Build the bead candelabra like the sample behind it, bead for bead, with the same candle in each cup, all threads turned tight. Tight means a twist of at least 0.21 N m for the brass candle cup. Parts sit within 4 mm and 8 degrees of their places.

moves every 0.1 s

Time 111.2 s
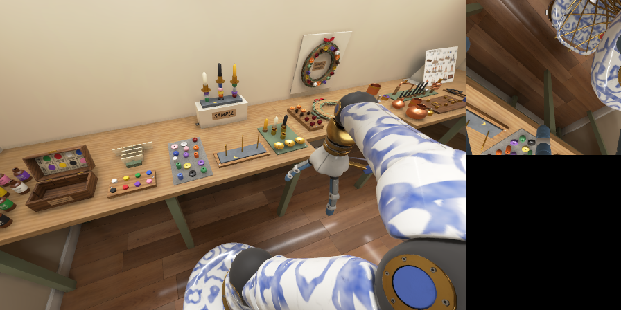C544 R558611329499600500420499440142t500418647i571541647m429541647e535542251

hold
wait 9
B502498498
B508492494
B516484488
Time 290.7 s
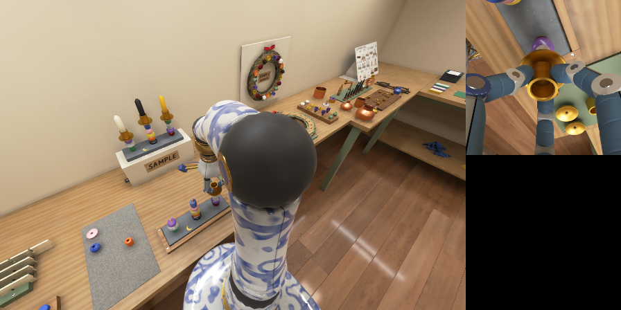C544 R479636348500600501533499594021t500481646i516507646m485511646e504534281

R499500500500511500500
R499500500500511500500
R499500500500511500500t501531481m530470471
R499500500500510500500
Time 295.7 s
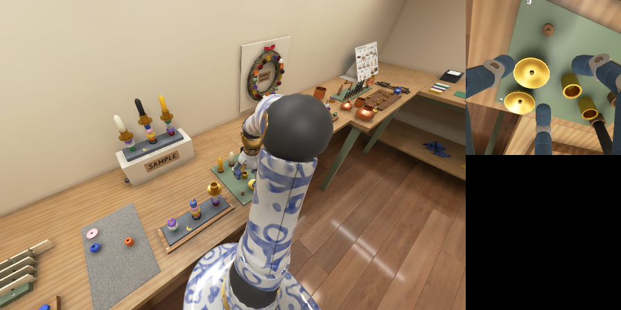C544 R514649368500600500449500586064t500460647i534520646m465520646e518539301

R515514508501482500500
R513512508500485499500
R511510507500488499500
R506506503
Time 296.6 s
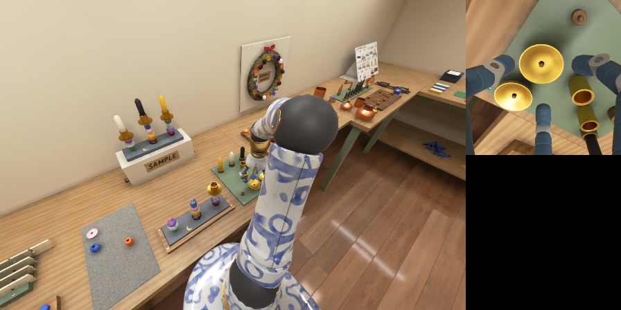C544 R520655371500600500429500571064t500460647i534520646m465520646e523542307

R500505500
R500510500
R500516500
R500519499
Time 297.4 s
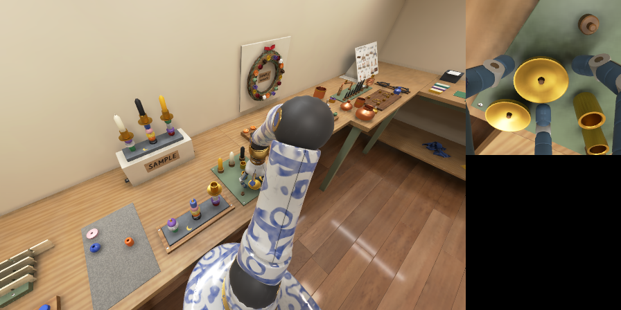C544 R520664371500600500430500571064t500460647i534520646m465520646e525545313

hold
Rt500503500i498499500m502499500
Rt500505500i496498500m504498500
Rt500505500
Rt500505500i496498500m504498500
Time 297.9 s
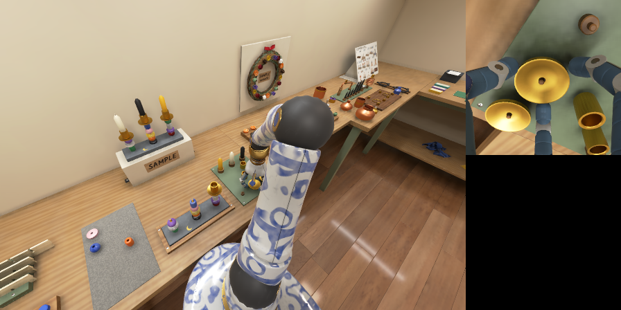C544 R520664371500600500430500571056t500465647i531518646m469518646e525545313

Rt500504500i496498500m504498500
Rt500500499i497498500
Rt500512496i487492496m513492496
Rt500523491i474485488m526484488
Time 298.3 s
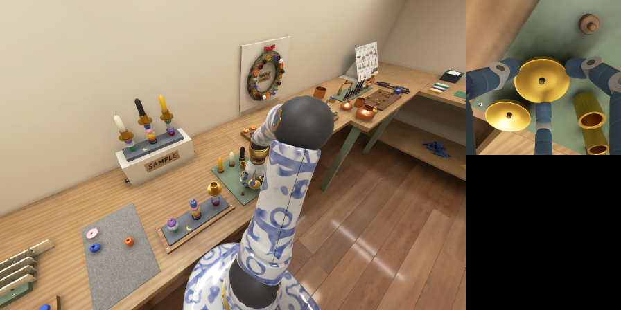C544 R520664371500600500430500571050t500467646i528516646m471517646e525545312

Rt500529488i468482482m533481482
Rt500526489i471484484m531482483
Rt500523491i474485486m528483486
Rt500521492i476487488m526484487
Ri477488489m524485488
R500499500t500519493i478488490m523485489
R500494500i478489490
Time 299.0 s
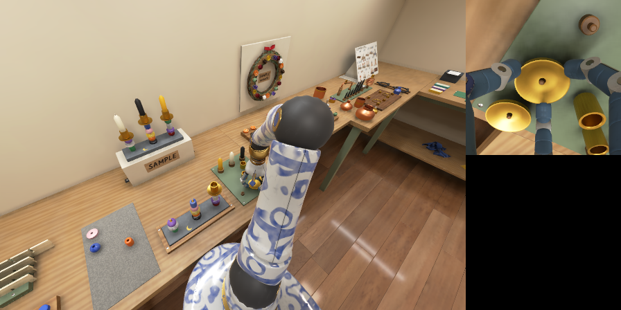C544 R520664371500600500430500571049t500468646i527515646m471517646e525545312

R500487500i479489490
R499482500m523486490
R498480499500499500500
R493478495500497500500
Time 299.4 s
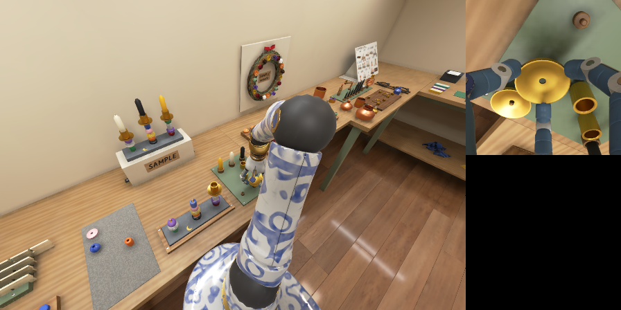C544 R520657371500600501429499571049t500468646i527516646m471517646e523543308

R486476490500494500500
R477471485500490500500
R470466480500488500500
R466465478500487500500
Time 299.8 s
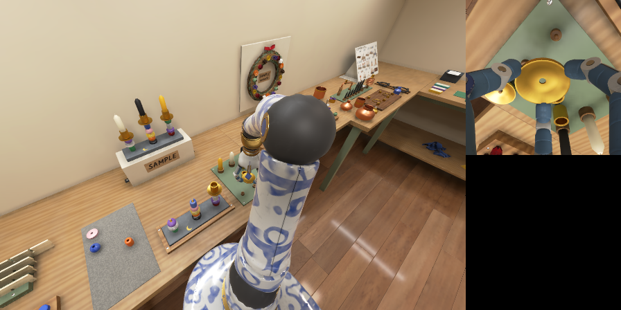C544 R511645365500600501421499561049t500468646i527516646m471517646e516538297

R465465477499486500500
R465466477499486500500m523485489
R465467477499487501500
R461477475499487501500
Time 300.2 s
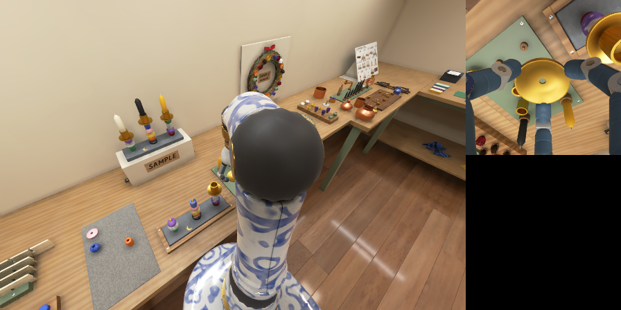C544 R496630355500600501410500544049t500468646i527516646m471517646e506534281

R457487472499487501500
R455495471499486500500e484501476
R455500470499486500500
R456502471499487501500
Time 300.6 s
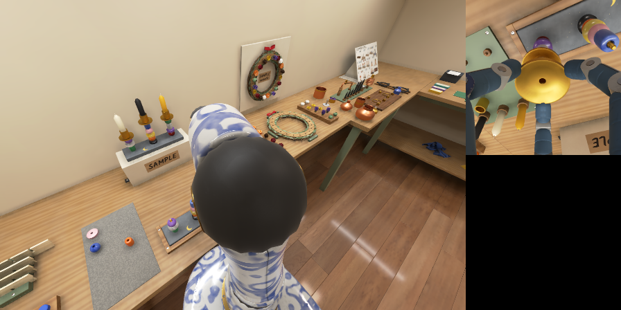C544 R479627345500600501404500527049t500468646i527516646m471517646e499535270

R455502470499487501500
R455501471500487501500
R454501471500487501500
R455501471499486501500e499500500
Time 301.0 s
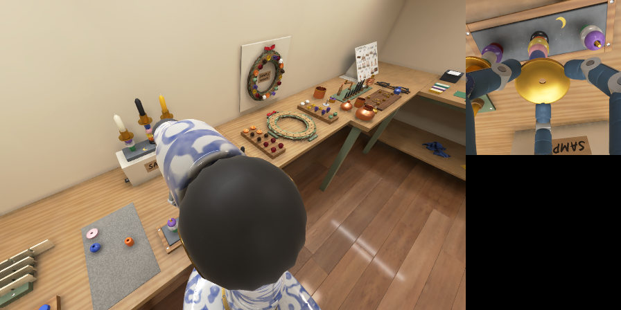C544 R457628330500600501400500506049t500468646i527516646m471517646e498535266

R459501473499487501500
R468501479499489501500
R479500487500492501500
R489500494500496501500
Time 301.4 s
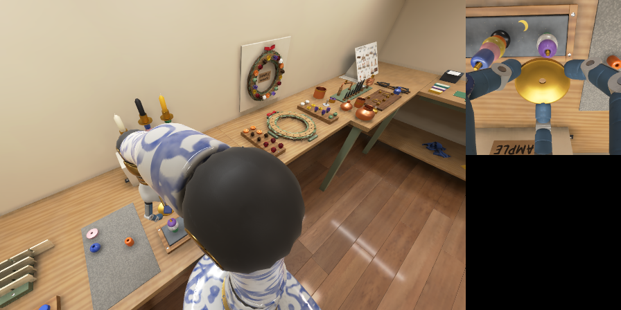C544 R444628321500600501401500489049t500468646i527516646m471517646e498535268

hold
R499500500499500501500
hold
R500500501
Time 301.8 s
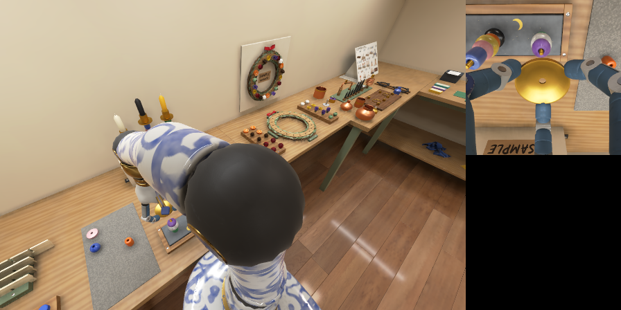C544 R443628321499600500401499488049t500468646i527516646m471517646e498535269

R501506501
R501513500
R501521500
R501527500
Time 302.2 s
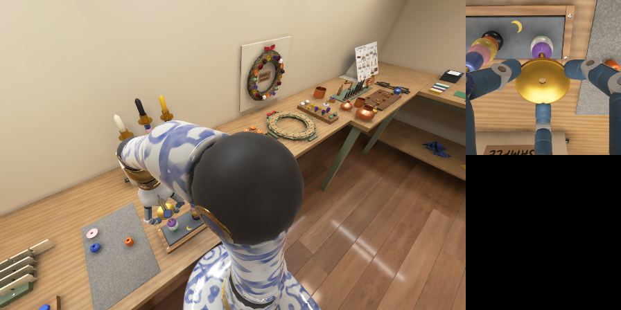C544 R443634321499600500401499488049t500468646i527516646m471517646e499535274

R501526500i478489490m524485488
R500521500
R500516499e505502524
R500511500e504502518
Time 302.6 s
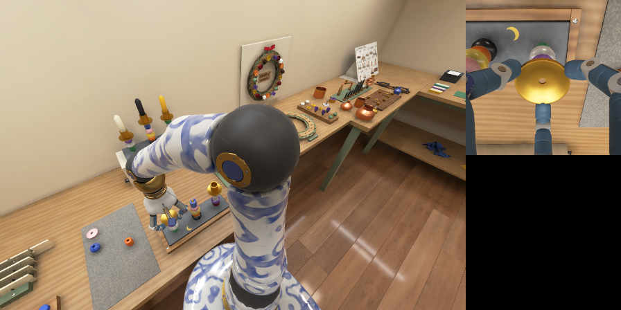C544 R443643321499600500401499488049t500468646i526516646m471517646e502535287

R500508500
R500507500
R500504500
R500501500
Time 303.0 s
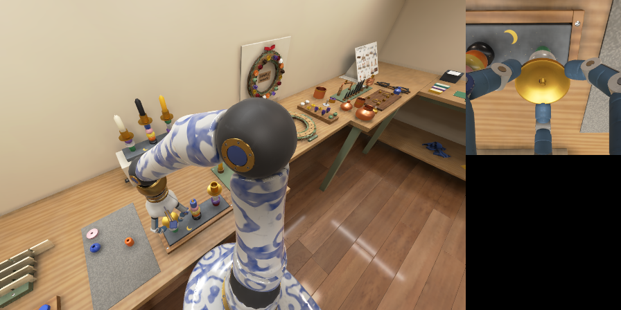C544 R443647321499600500401499488049t500468646i526516646m471517646e503536291

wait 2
Rt500510497i489493496m513492495
Rt500501500i499500500m501500500
Rt500499500i501500500m499500500
Rt500498500i501501500m499500500
Rt500498500i501501500m499500500
Rt500498500i502501500m498501500
Rt500496500i505503500m496502500
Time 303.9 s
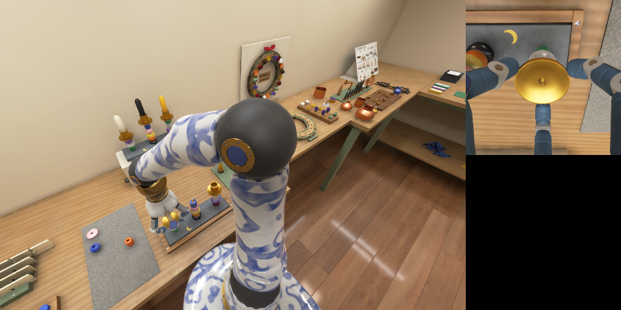C544 R443647321499600500401499488055t500464646i529518646m468518646e503536291

Ri505502500m497502500
Rt500497500
hold
R500496500
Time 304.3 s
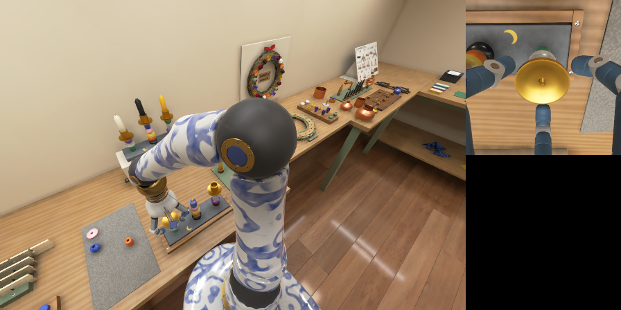C544 R443647321499600500401499488063t500461646i533520646m465520646e503536291

R500488500i501500500
R504478503500499500500t500505500i496497500m505498500
R510471509500497500500t500511500i491495500m509495500
R518470516500495499500t500511500i490494500m510494500
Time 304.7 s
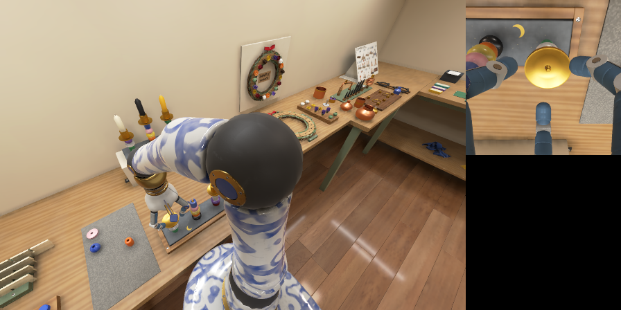C544 R445638323499600500401499487055t500465646i531518646m469518646e500535277

R525472525500493499500t500502500i497498500m503498500
R533478532500493500500t500512496i484491494m516491494
R538486536500493500500t500503500i497499500m503498500
R538492536500492499500t500508498i491495497m510495497
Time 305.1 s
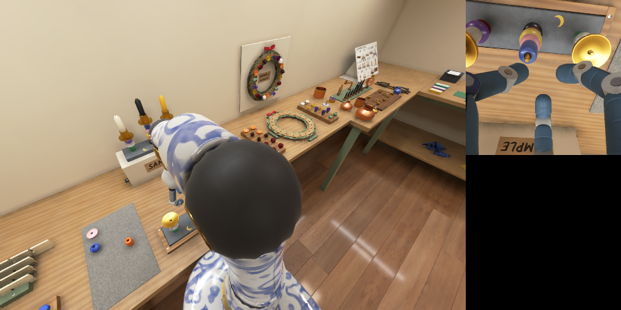C544 R456629333498600500402499478032t500475645i520511644m480512644e498535271

R539496538500492499500t500516493i481489490m519489490
R540498538500493499500t500497501i504502502m497502502
R540499538501493499500
R539501538501492499500t500489505
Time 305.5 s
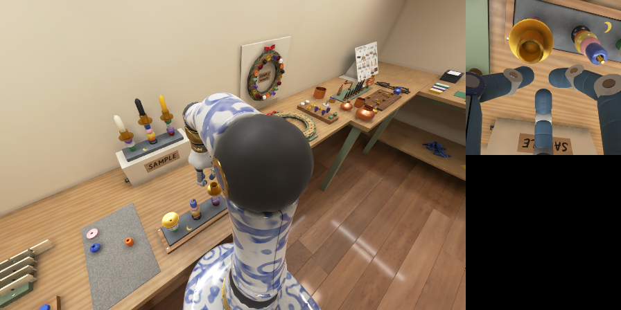C544 R475627351498600499406498466025t500477645i517510644m483510644e504534281

R539505538501492499500t500496502
R538512537501492499500
R535521534501493499500e526509536
R532528532501493499500
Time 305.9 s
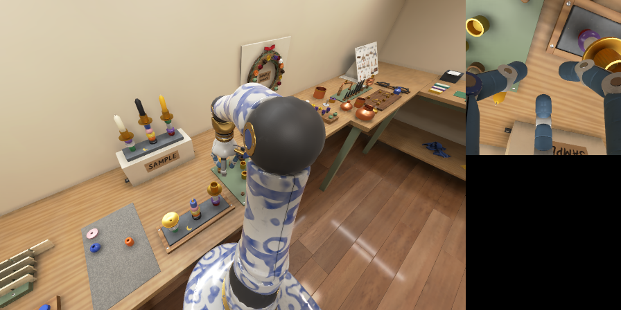C544 R489630364499600500410499456036t500473647i523513646m478513646e513537295

R532531532501492500500m499500500
R532532531500492500500
R530531530501493499500
R526527526501493499500
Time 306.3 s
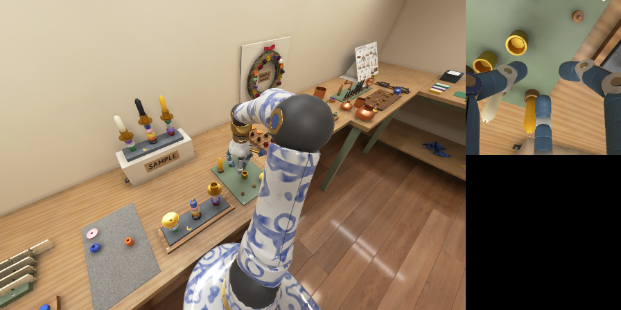C544 R503643378499600499416498446037t500473647i523513646m477513647e524544311

R518519518501494499500
R510511510
R503505504501499500500
hold
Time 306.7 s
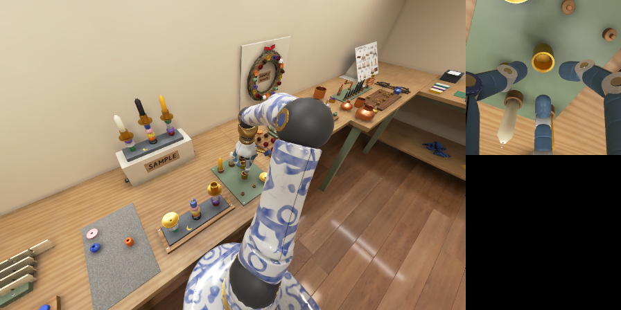C544 R510650384499600500419499441037t500473647i523513646m477513647e527548316

R500500500
hold
R500503500
R500510499
R500517499
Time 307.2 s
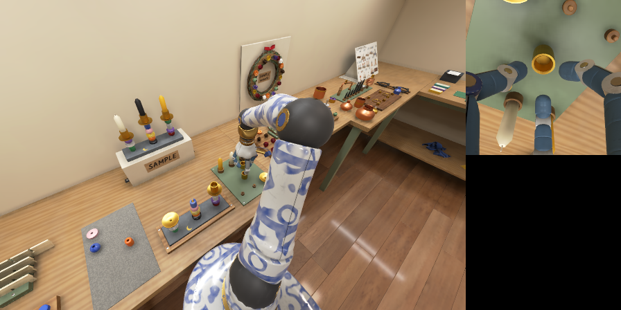C544 R510652384499600500419499441037t500473647i523513646m477513647e528548317

R500524499
R500524500
R500518500
R500509499
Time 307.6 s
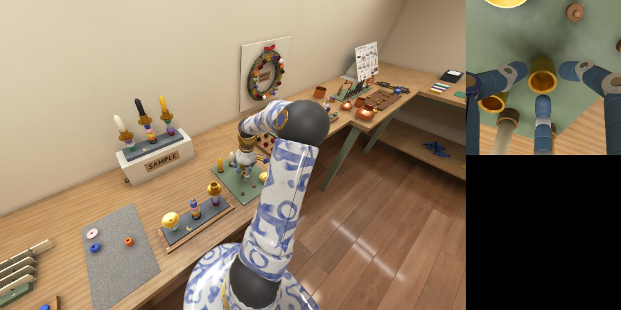C544 R510661384499600500420499441037t500473647i523513646m477513647e529551321

R500503500
hold
R500500500
Rt500505500i496498500m504498500
hold
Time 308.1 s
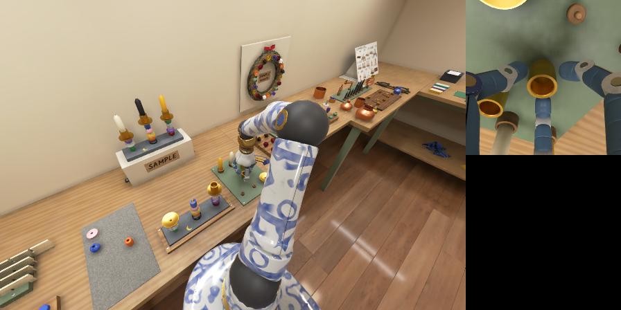C544 R510662384499600500419499441035t500474647i522513646m478513647e529552321

Rt500505500i496498500m504498500
Rt500503500i496498500m504498500
Rt500500499i496498500m504498500
Rt500499500i500499500m504498500
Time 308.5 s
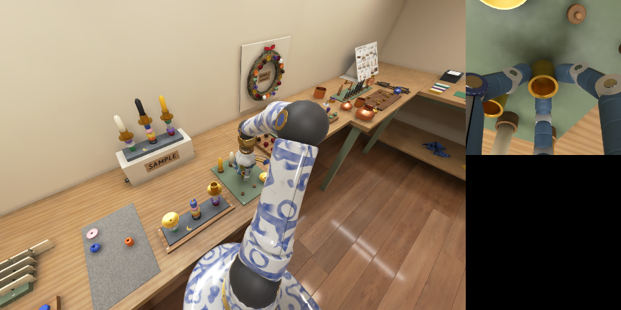C544 R510662384499600500419499441027t500478647i518511647m482510647e529552321

Rt500508497i493495496m507496496
Rt500520491i478487486m522488486
Rt500530483i466481474m532481474
Rt500524487i471483480m528484480
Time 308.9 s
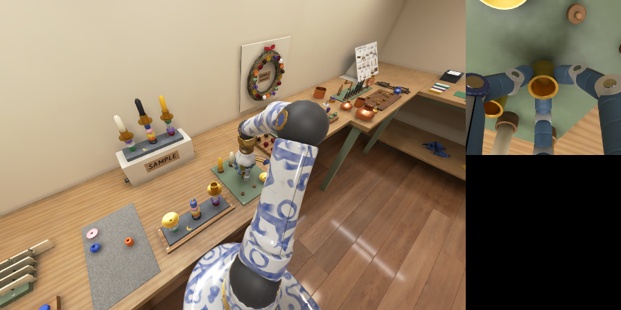C544 R510662384499600500419499441022t500481646i517510645m484509645e529552321

Rt500521489i474485483m525486483
Rm526486483
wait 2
R500491500
R499482499
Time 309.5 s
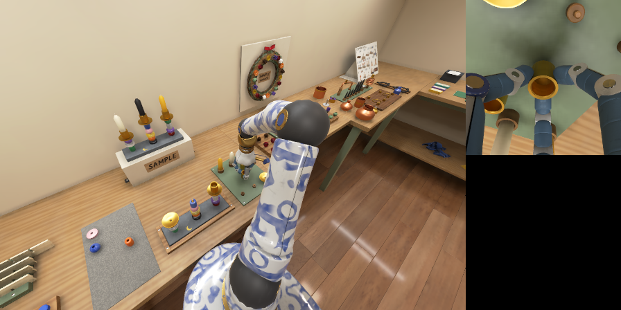C544 R510660384499600500419499441022t500481646i516510645m484509645e529551320

R494474494500498500500
R487469487500496500500t500523488i473483482m528486482
R478467479500494500500t500526485i470482478m531484478
R472466473499493500500t500528483i467480474m534482474
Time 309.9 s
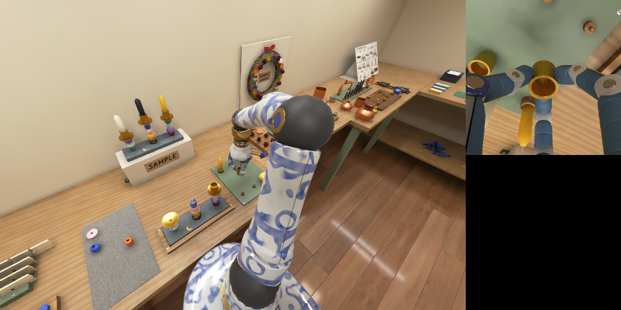C544 R504648379499600500423500436022t500481646i516510646m484509645e524545311

R470466472499493500500t500529482i466479472m535481472
R469466470500492500500
R468466470499492500500
R468467470499492500500
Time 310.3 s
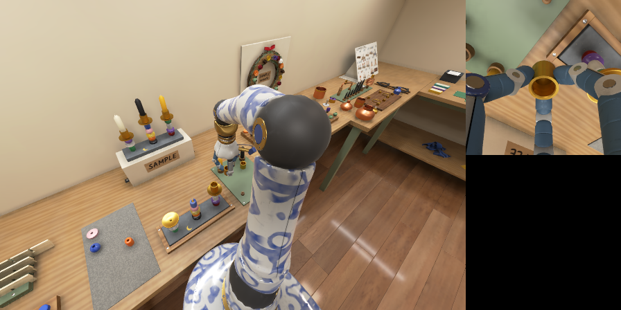C544 R489632365500600500431500427021t500482645i516510645m484510645e514537296

R467469469499492501500
R466473467499492501500
R464484466499492500500
R462494464499492500500
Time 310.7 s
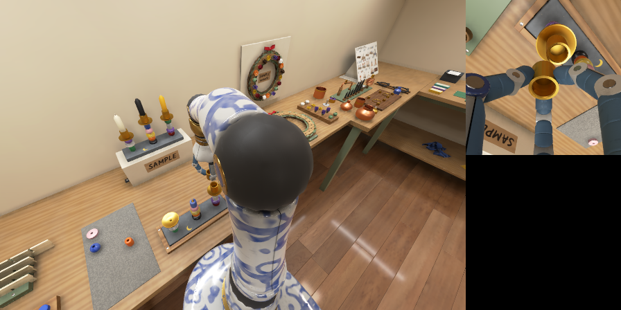C544 R474623350500600500440500420021t500482645i516510645m484510645e503534280

R461501463499492501500e480501472
R461505463499492501500
R460508462499492500500
R461510463500492500500
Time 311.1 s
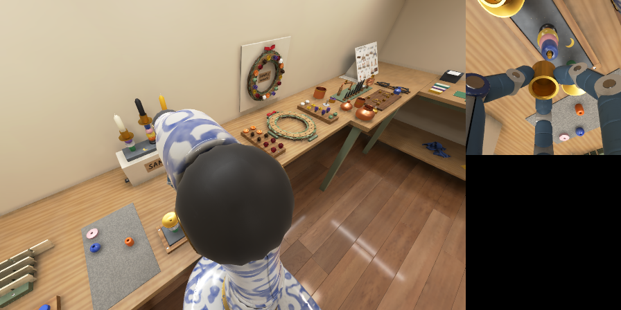C544 R459625336500600500449500414021t500482645i516510645m484510645e496535269

R463511464500492501500e496501490
R465512467499493501500e498500497
R473510474499494501500e500500502
R483507484499495501500e501500504
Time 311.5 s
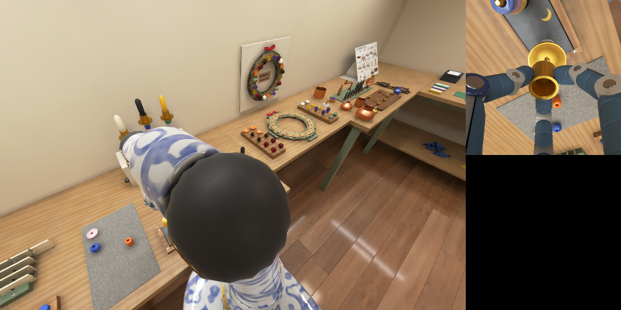C544 R445630322500600500459500409021t500482645i516510645m484510645e495535267

R491503492e501499504
Re501499502
hold
hold
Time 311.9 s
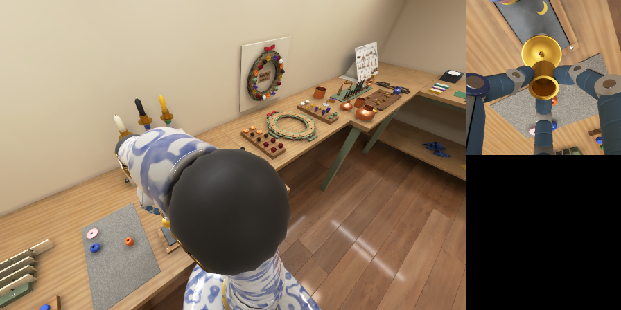C544 R443631321500600499461499408021t500482645i516510645m484510645e495535268

R501507501
R502515502m535482473
R502518503e516498534
R501517502e523500546
